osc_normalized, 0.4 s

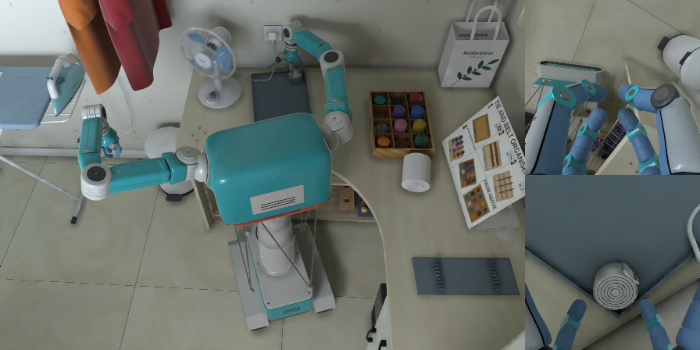R 625 -249 84, -7 11 -99, 97 -22 -9, 126, tips 0 -105 99, 104 0 100, 0 47 124, -47 0 123. L 279 559 197, -1 1 -100, 60 80 0, 20, tips 0 17 123, 17 0 123, 0 -17 123, -17 0 123. Base. Camera -1008 176 1621, 58 -9 -81, -24 -97 -7

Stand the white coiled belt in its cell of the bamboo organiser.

[0.007, 0.009, -0.005, 0.000, 0.000, 0.000, -1.00, 0.000, 0.000, 0.000, 0.000, 0.000, 0.000, 0.000, 0.071, 0.000, -0.065, 0.000, -0.003, 0.000, 0.000, 0.000, 0.000, 0.000, 0.000, 0.69, 0.000, 0.000, 0.000, 0.000, 0.000, 0.000, 0.000, 0.000, 0.000, 0.000, 0.000, 0.000, 0.000, 0.000, 0.000]
